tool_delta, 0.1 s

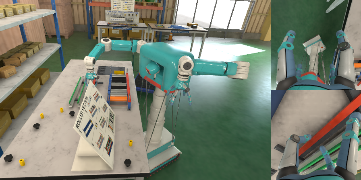R -315 685 1235, 0 100 -1, -100 0 -7, 37, tips 0 -25 123, 95 0 109, 0 25 124, -96 0 108. L 279 518 839, 0 100 0, -65 0 -76, 126, tips 0 73 123, 73 0 123, 0 -73 123, -73 0 123. Base. Camera 1586, 3 49 87, 100 -6 0

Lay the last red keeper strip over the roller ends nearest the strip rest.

R500500522t500500500i502500498m500500500r500500499 L500500500 B500500500
